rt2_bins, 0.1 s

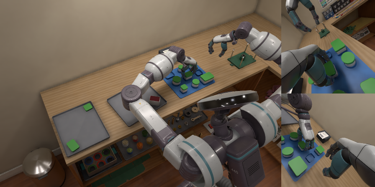R 637 -487 191, 0 0 -100, 96 29 0, 44, tips 21 26 153, 34 90 155, 9 90 154. L 685 -297 56, 0 0 -100, 6 100 0, 56, tips 21 -19 153, 34 -96 154, 9 -95 154. Base. Camera -148 640 1248, 55 -35 -76, -55 -84 -1

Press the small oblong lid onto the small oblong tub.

0 128 128 128 128 128 128 161 128 128 128 128 128 128 128 128 128 128 128 128 128 128 128 127 127 130 128 128 126 128 128 127 128 128 128 128
